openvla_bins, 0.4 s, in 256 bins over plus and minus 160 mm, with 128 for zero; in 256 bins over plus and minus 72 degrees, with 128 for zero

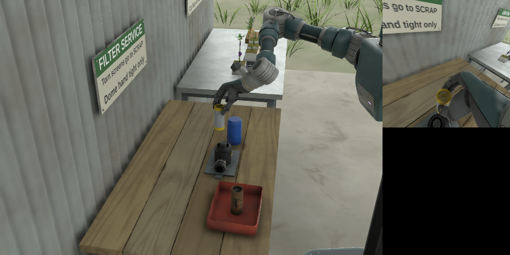R 105 -69 1518, -44 86 25, -41 -44 80, 30, tips 15 21 124, 24 67 126, 6 66 125, -10 42 56, -22 41 51. Camera 898, -2 -87 -49

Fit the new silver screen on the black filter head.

136 159 118 128 124 126 40 128 128 128 128 128 128 128 128 128 128 128 128 128 128 128
